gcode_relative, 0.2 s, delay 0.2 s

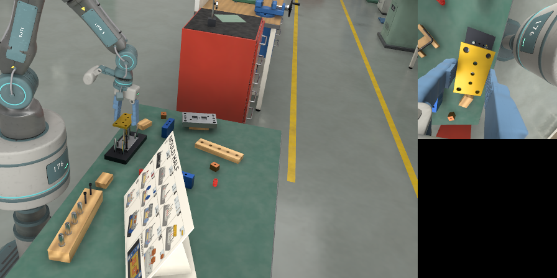R 343 142 145, -13 -1 -99, -99 3 13, 57. Base. Camera 906 -1093 924, -14 83 -53, 97 23 11

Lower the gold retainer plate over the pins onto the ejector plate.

G91 G1 X-0.1 Y0.3 Z-1.7 A0.0 B0.0 C0.0 S47.6
